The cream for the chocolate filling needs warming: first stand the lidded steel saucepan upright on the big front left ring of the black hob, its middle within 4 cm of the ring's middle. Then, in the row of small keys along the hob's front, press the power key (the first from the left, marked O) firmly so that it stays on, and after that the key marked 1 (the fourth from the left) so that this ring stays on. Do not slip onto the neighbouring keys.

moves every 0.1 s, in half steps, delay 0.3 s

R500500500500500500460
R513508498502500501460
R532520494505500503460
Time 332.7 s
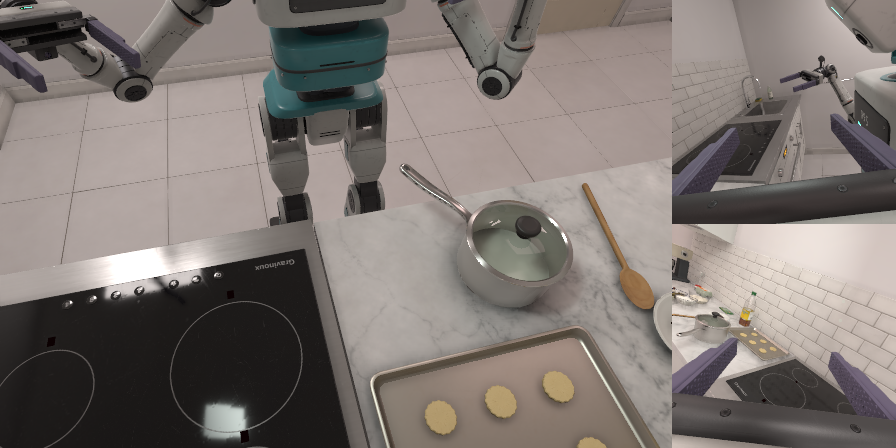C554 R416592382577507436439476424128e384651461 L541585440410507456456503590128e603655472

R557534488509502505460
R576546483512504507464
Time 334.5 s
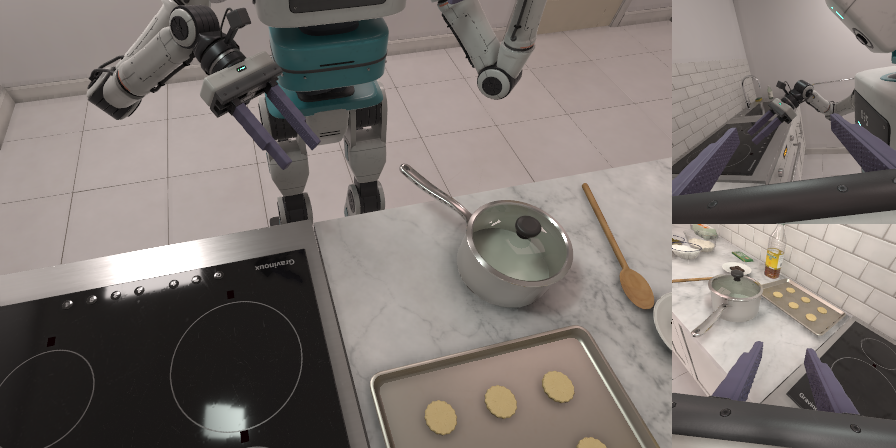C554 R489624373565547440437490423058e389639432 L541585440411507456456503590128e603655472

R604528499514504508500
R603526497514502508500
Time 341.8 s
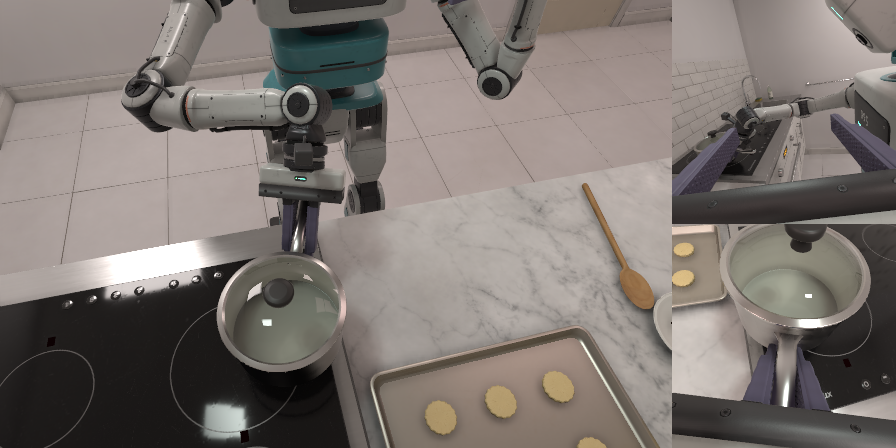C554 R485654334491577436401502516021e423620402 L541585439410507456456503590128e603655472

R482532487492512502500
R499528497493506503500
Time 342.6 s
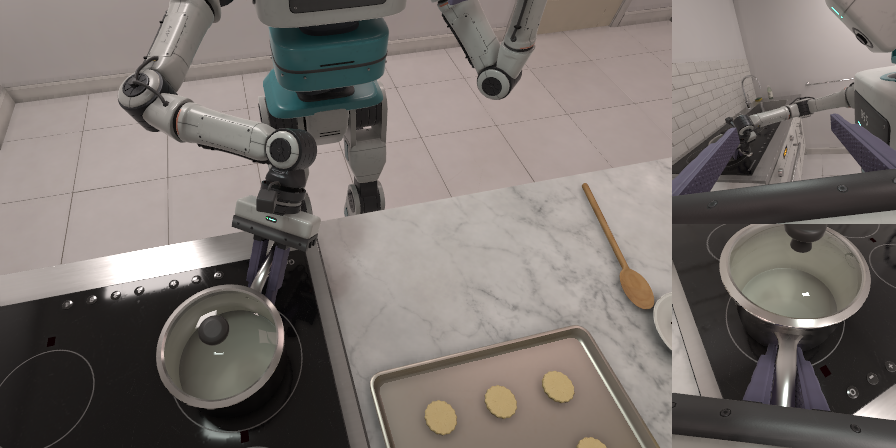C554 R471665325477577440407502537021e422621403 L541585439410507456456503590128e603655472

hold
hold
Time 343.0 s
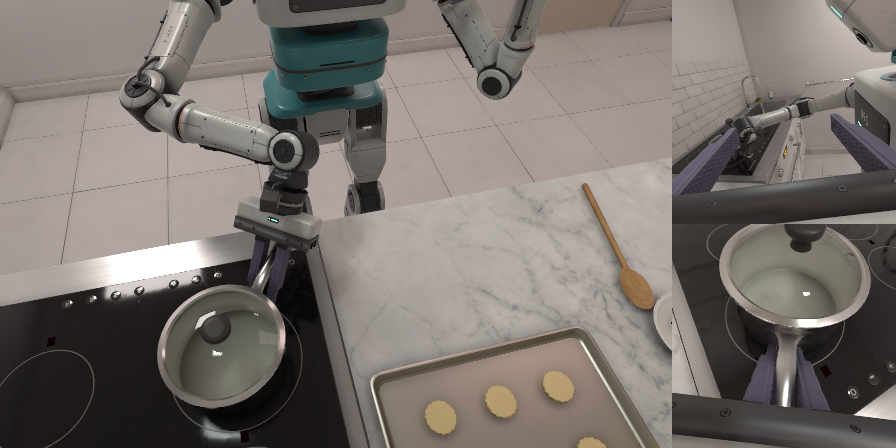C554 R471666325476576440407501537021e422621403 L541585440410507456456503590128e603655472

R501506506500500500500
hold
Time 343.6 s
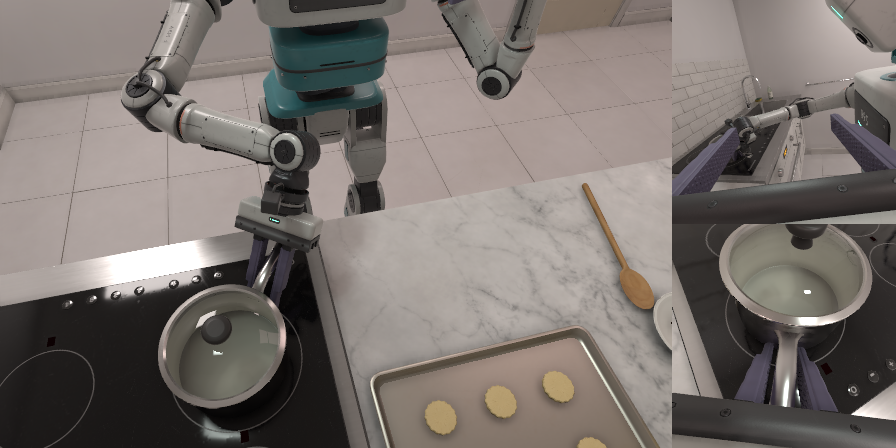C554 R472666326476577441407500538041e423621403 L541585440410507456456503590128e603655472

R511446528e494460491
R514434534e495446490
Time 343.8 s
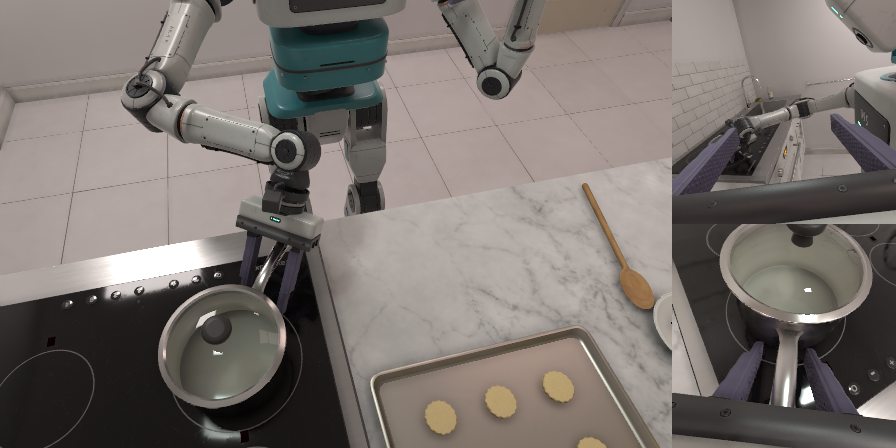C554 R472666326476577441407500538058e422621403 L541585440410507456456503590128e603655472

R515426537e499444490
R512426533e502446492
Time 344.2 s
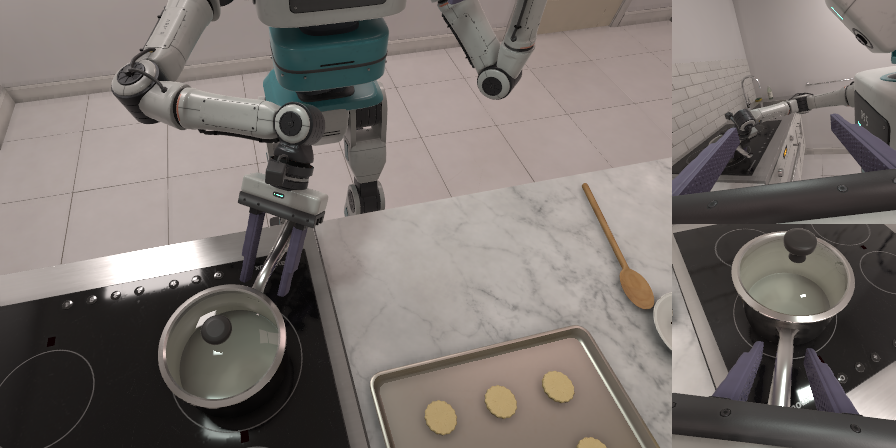C554 R474656332476576440407501537058e421614401 L541585440410507456456503590128e603655472

R504476512e504480498
Re503498499
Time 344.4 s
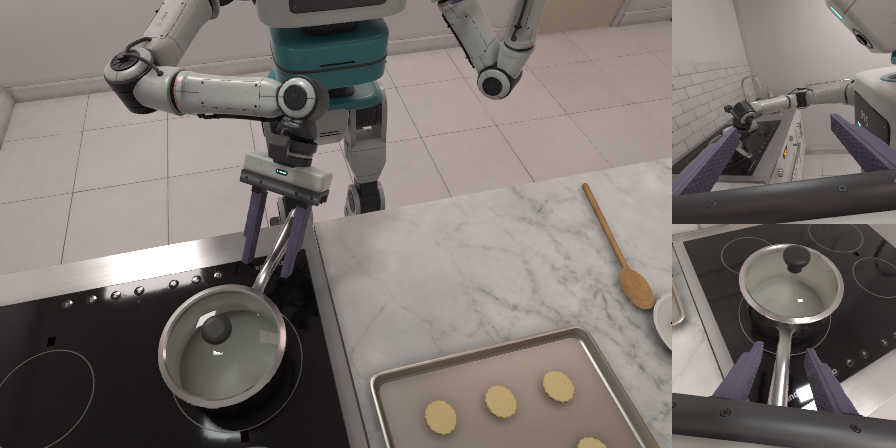C554 R475647335476576440407501537058e421608400 L541585440410507456456503590128e603655472

R501498498
hold
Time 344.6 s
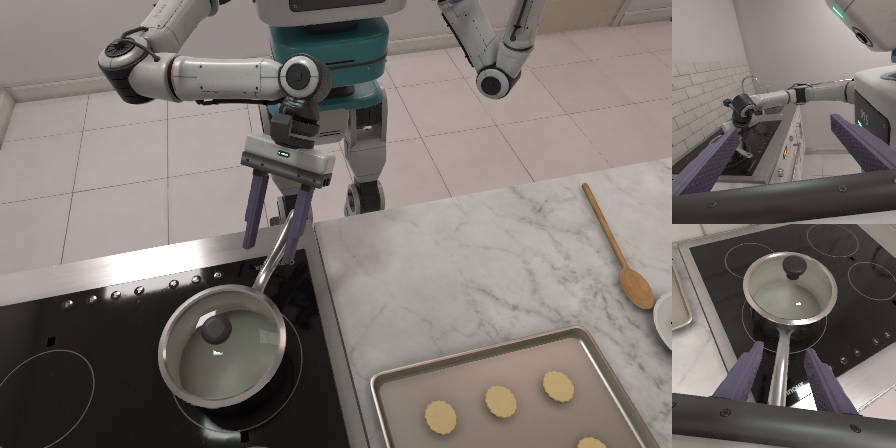C554 R476642338476576440407501537058e421603400 L541585440410507456456503590128e603655473

R497500501500498500460
R483500501500494500460
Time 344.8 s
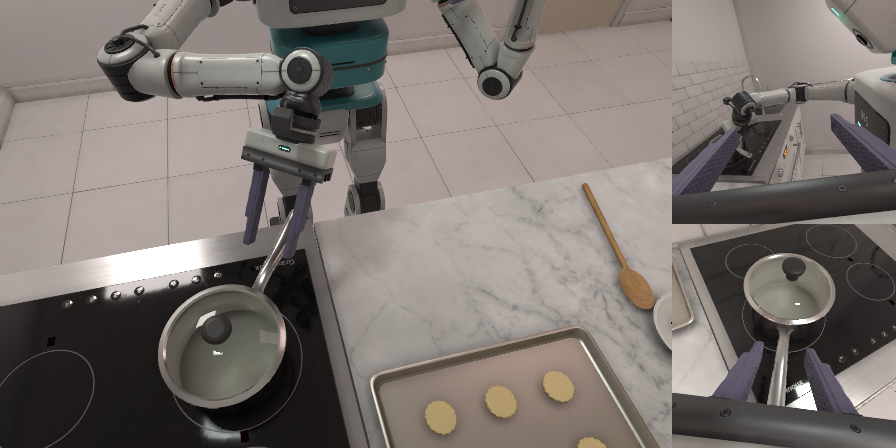C554 R477641338476577440407500538058e422603400 L541585440410507456456503590128e603655472

R463500503500490500460
R443500505500486500460
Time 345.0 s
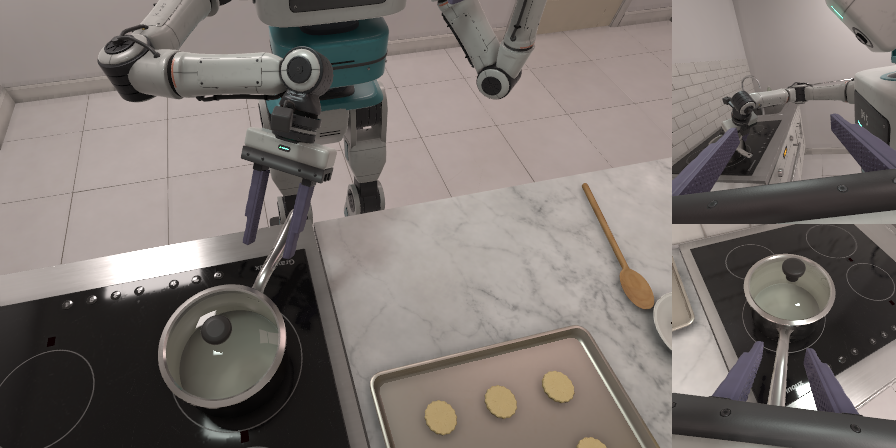C554 R477641338476577440407500538058e422603400 L541585440410507456456503590128e603655473

R429500505502480501474
R420510507502476501500
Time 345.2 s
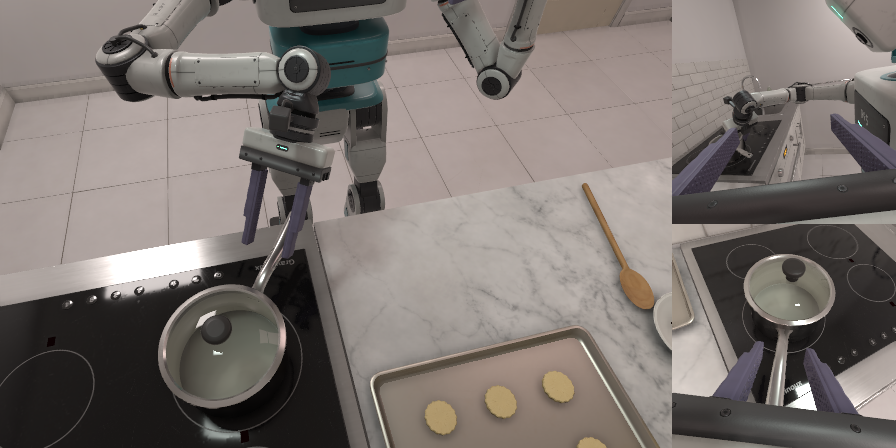C554 R475641338477577440407500536048e420603400 L542585440410507456456503590128e603655473

R419526509500476500500
R435550507500476500500
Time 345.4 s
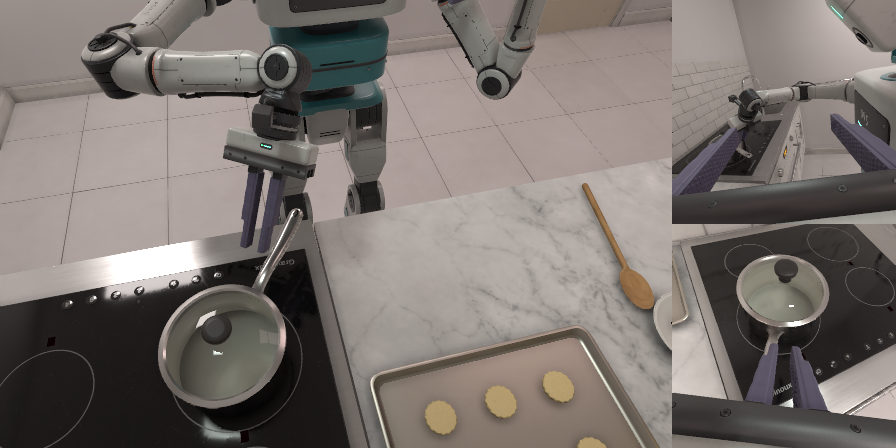C554 R469641339480577439405500531018e412603403 L541585440410507456456503590128e603655473

R453570504500474500500
R476582501502476501500
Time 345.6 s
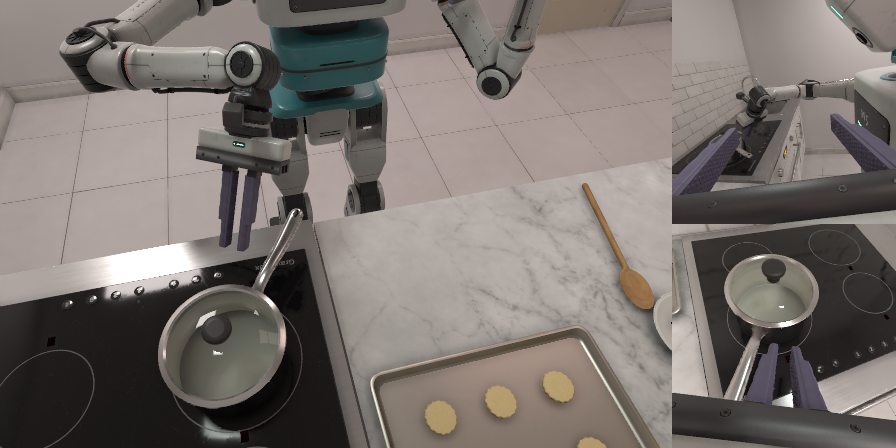C554 R461642340486577438402500522015e401604408 L541585440410507456456503590128e603655473

R490582501502478501500
R500568500500482500500
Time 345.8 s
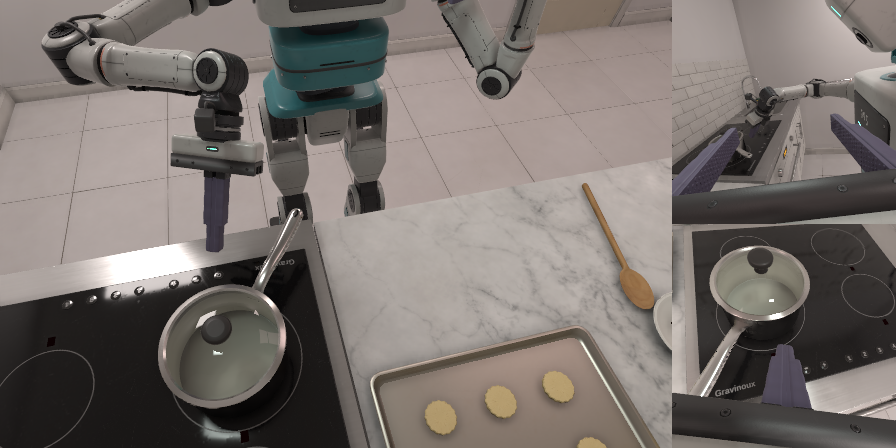C554 R453647341492577436401500513000e392606415 L541585440410507456456503590128e603655473

R500552500501486498500
R500536500
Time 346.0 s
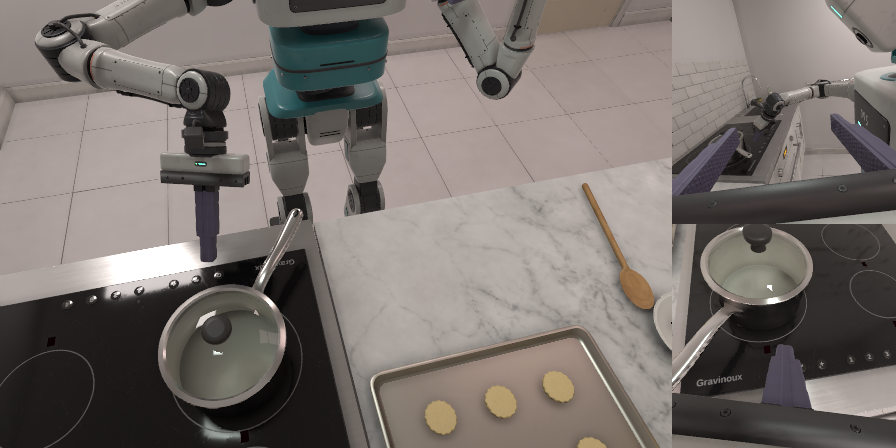C554 R450656341497577436400500503000e386608420 L541585440410507456456503590128e603655473

R499526502500498500500
R502520501
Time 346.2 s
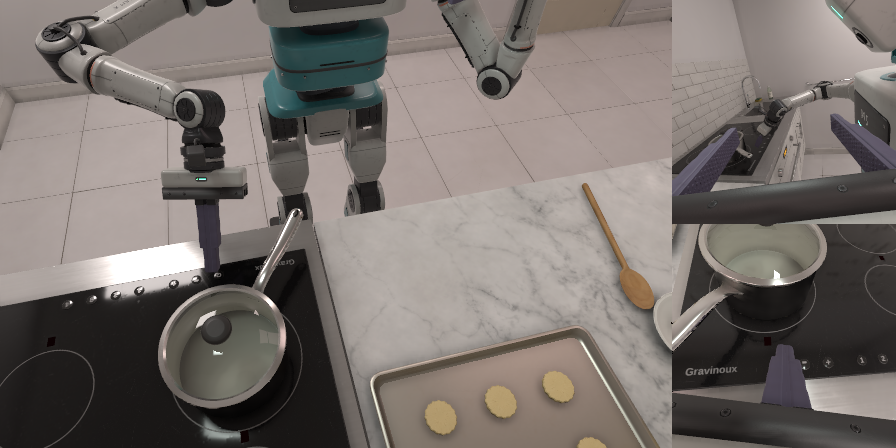C554 R450663341502577436400499496000e384610423 L541585440410507456456503590128e603655472

R500516500
R500512500
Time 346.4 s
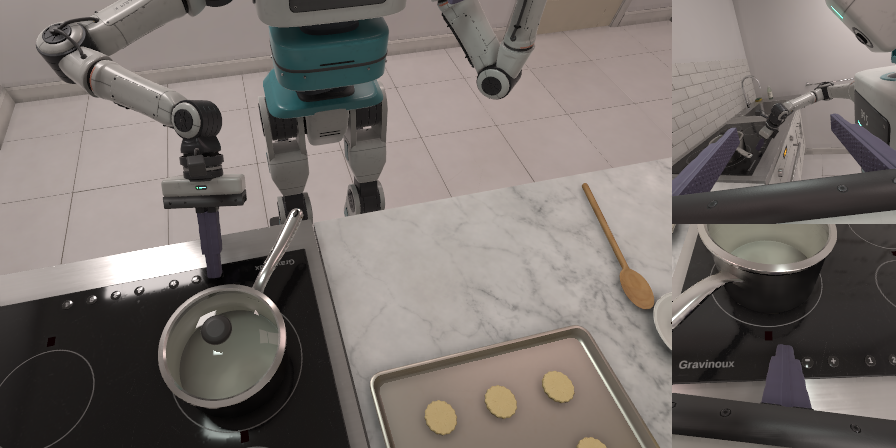C554 R450668341504577437400500493000e383612424 L541585440410507456456503590128e603655473

R500510500
R500500500
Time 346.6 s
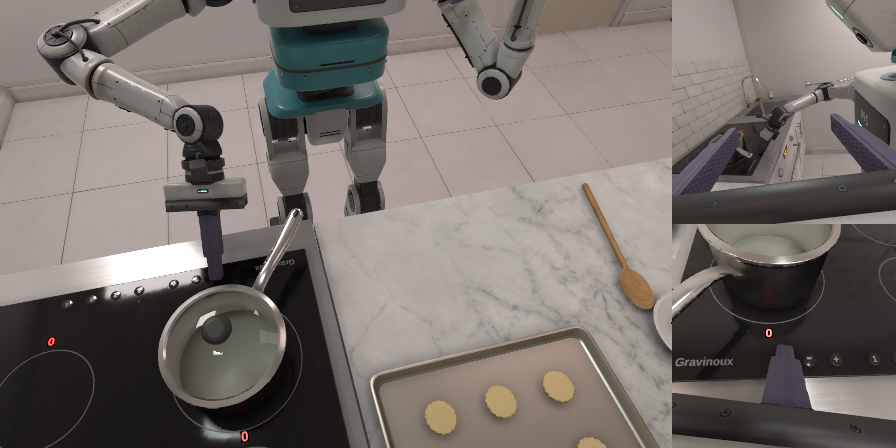C554 R450669341504577436400500493000e383612424 L541585440410507456456503590128e603655473

R500488500e499488497
R500472500
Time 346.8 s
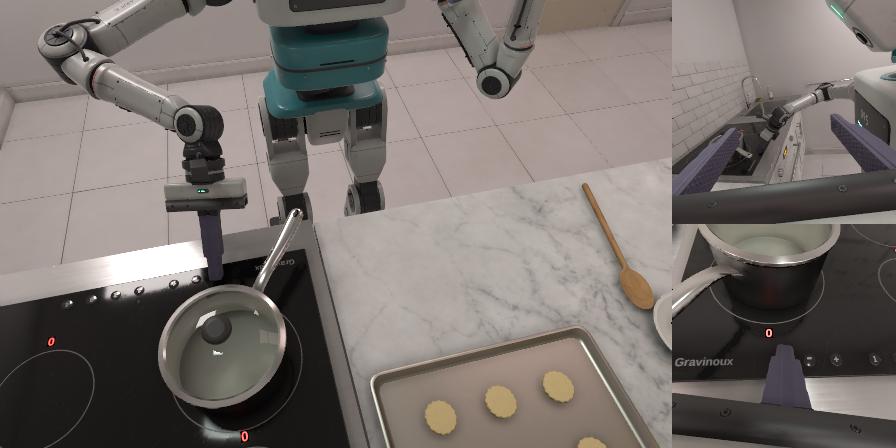C554 R450669341504576436400500493000e383612424 L541585440410507456456503590128e603655473

R500464500
R500476500
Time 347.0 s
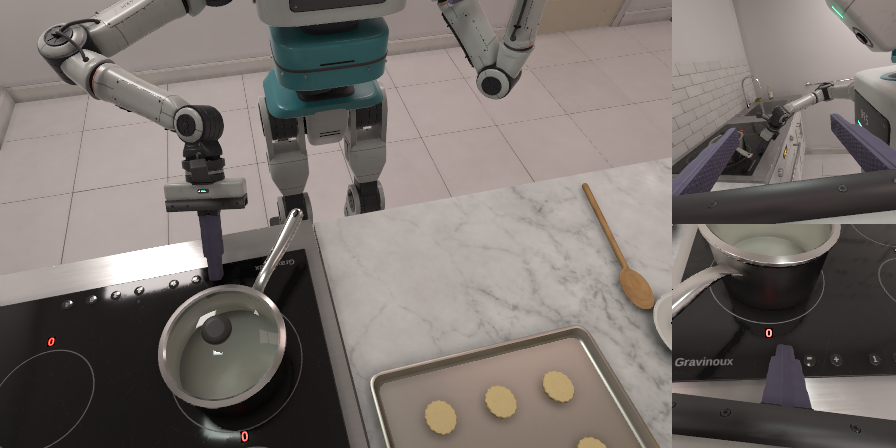C554 R450669341504577436400500493000e383612424 L541585440410507456456503590128e603655473

hold
hold
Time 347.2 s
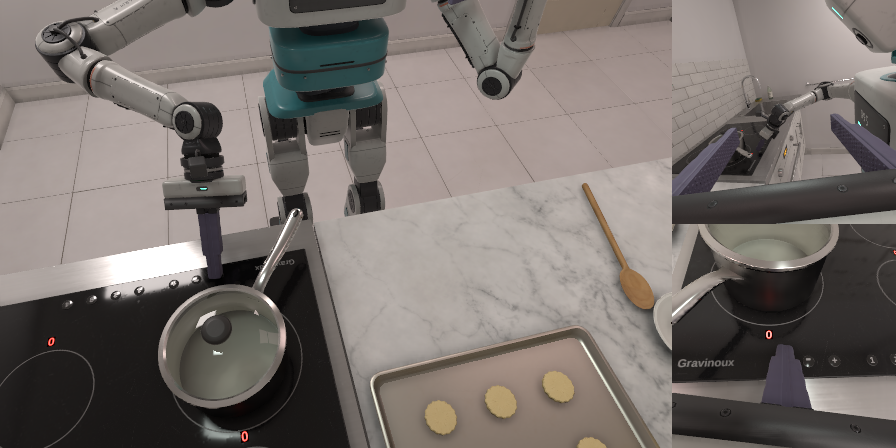C554 R450667341504577436400500493000e383611424 L541585440410507456456503590128e603655472

R482498496500504500500
R461496490500506500500
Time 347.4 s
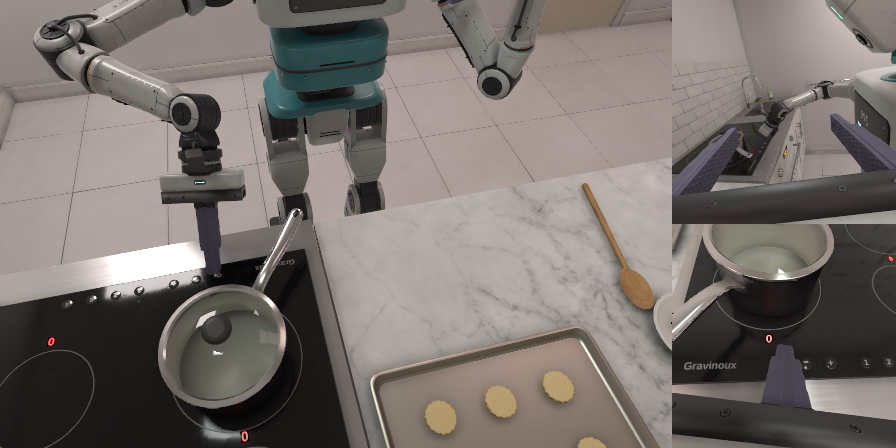C554 R450664341504577436400500493000e383610424 L541585440410507456456503590128e603655472

R440494487498510499500
R426494483498514499500
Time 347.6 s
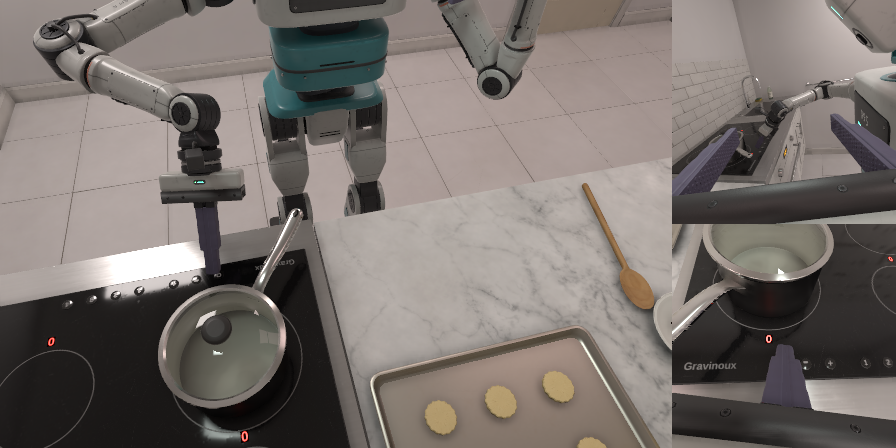C554 R450664341504577436400500493000e383610424 L541585440410507456456503590128e603655472

R416492481497516501500
R409492479497516501500
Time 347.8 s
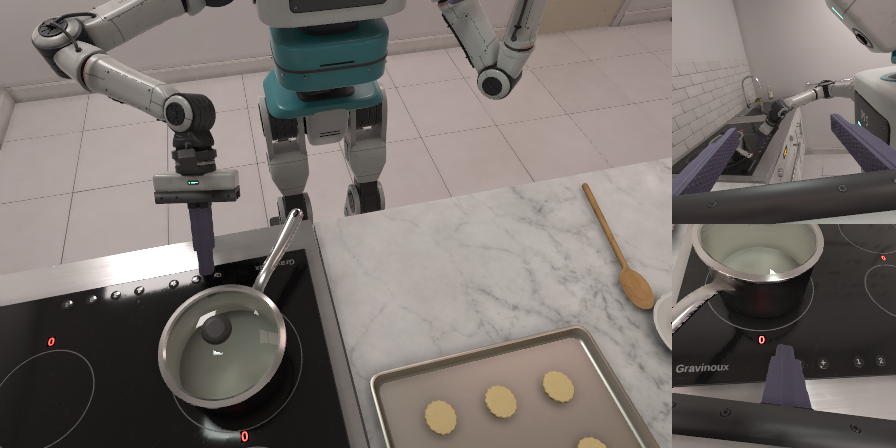C554 R446663340503577436400500495000e382609425 L541585440410507456456503590128e603655472

R409498479499518502500
R419506483500516500500
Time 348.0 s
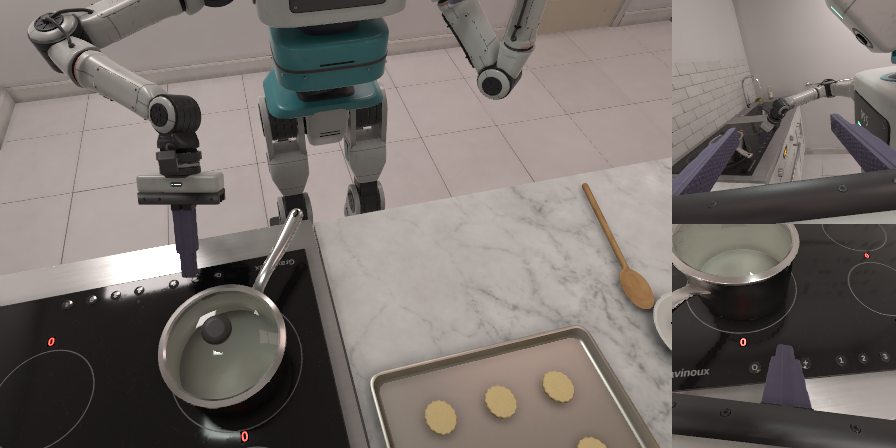C554 R438663338500577436400500500000e379608428 L541585440410507456456503590128e603655472

R446522488498512499500
R471534494497510501500
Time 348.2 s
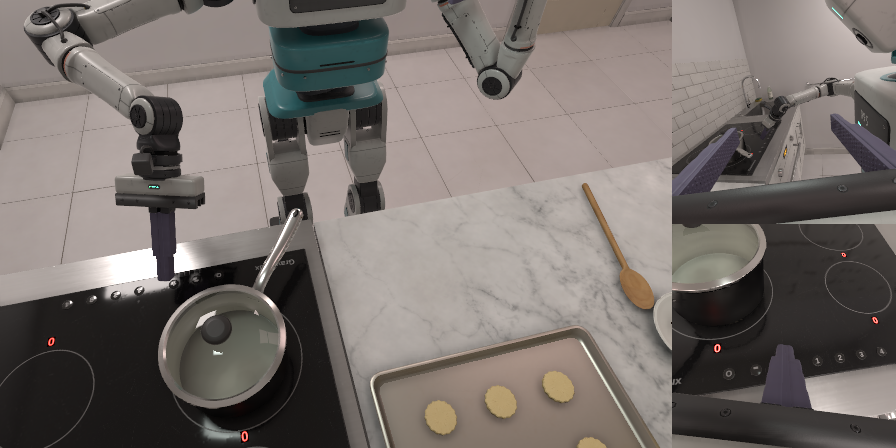C554 R428662336496576435400500506000e377608432 L541585440410507456456503590128e603655472

R489534498499506502500
R498526499
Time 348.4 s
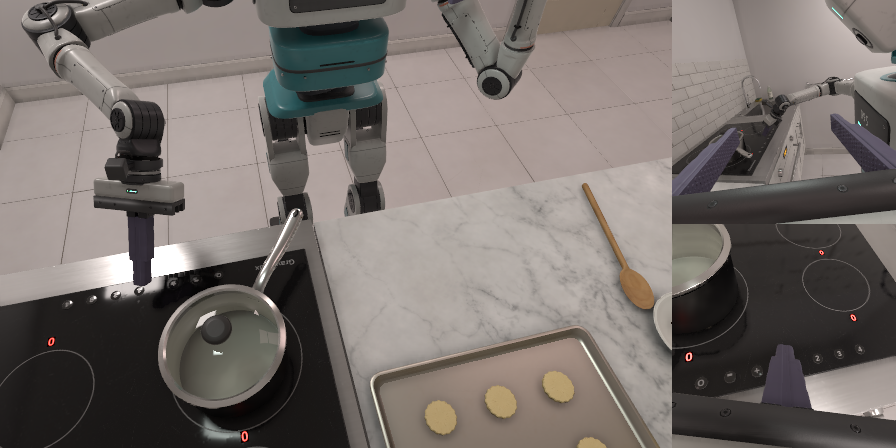C554 R419662334492576436401500513000e375607434 L541585440410507456456503590128e603655472

R500518500
R500514500
